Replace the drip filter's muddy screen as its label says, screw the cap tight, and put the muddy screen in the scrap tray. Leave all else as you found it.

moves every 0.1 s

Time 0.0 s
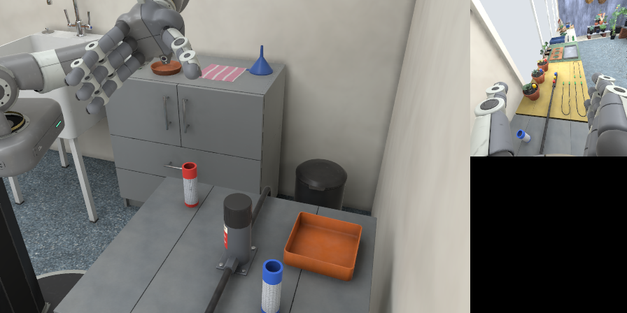C532 R465561404494531405404525514152t500408676i530590678m500590678r470590678e430592544

Rt500501500i500499500m500499500r500499500
R502503501502499497500t500509500i500491500m500491500r500491500
R505507503505497493500t500512500i500488500m500488500r500488500
R510514506510496487500t500511499i500489499m500489499r500489499
R517523509517494479500t500508499i500490499m500490499r500490499
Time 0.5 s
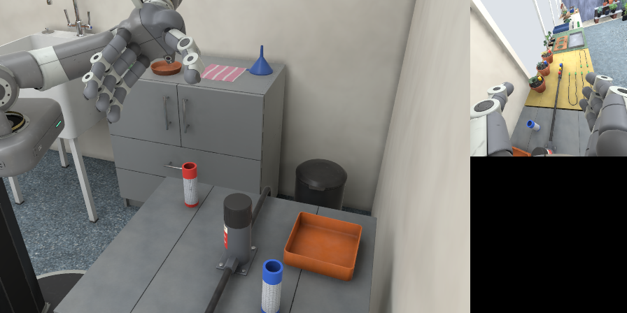C532 R469566406504542409409538514134t500420676i530577678m500577678r470577678e429588545

R523529512524494476500t500507500i500489500m500489500r500489500
R525532513528495477500t500506500i500488500m500488500r500488500
R528534513531497480500t500507500i500488500m500488500r500488500
R530536514534500484500t500507499i500488500m500488500r500488500
R532538514536503489500t500508499i500488500m500488500r500488500
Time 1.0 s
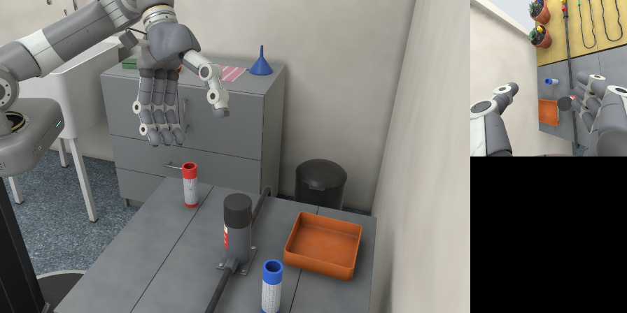C532 R484585415530577444428557540106t500430676i530559678m500559678r470559678e426564542

R533540514536505495500t500509499i500490500m500490500r500490500
R534541514534507502500t500510500i500495500m500495500r500495500
R533542514531509508500t500510500i500497500m500497500r500497500
R529545512526511513500t500511500i500498500m500498500r500498500
R524546509520511517500t500502500i500497500m500497500r500497500
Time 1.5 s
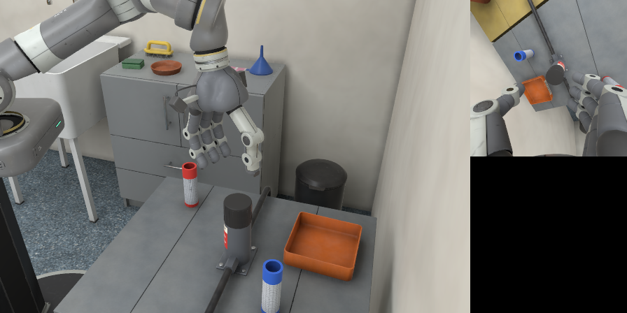C532 R501609423513599490435516575085t500443676i530551678m500551678r470551678e438551516

R516541505514509515500t500511500i500492500m500492500r500492500
R508532502507505509500t500504500i500499500m500499500r500499500
R502519501503502504500t500512500i500496500m500496500r500496500
R500509501501501502500t500501500i500504500m500504500r500504500
Rt500499500i500503500m500503500r500503500
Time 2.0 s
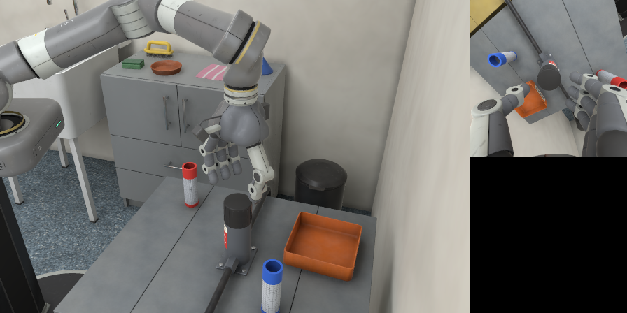C532 R505622425499600500440500580074t500451676i530548678m500548678r470548678e446558503

hold
hold
hold
R500501500t500501500i500499500m500499500r500499500
R500505500t500503500
R499510499t500507500i500497500m500497500r500497500
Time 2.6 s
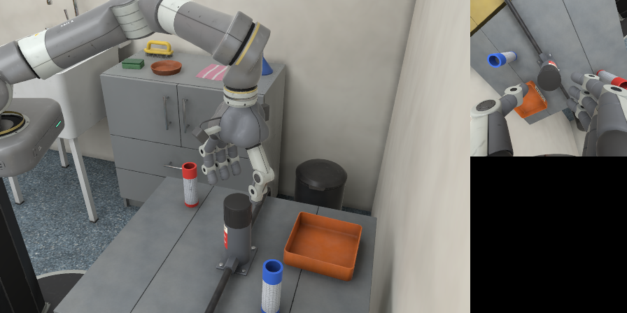C532 R504623424500600500440500580078t500449676i530550678m500550678r470550678e446558504

R499519499t500501500i500499500m500499500r500499500
R500526499t500499500
R500526499500500499500
R500521499
R500513500e503511502
